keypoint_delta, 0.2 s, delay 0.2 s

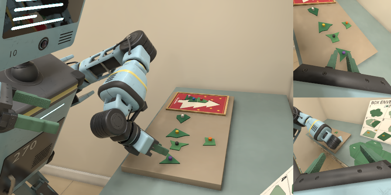R -215 226 483, 77 50 39, 43 3 -90, 110. L 18 450 676, 64 66 40, 53 0 -85, 28. Base. Camera 522, -2 38 92, 100 5 0

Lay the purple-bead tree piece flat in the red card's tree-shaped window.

R500500501 L500506489501500499501500499 B500500500
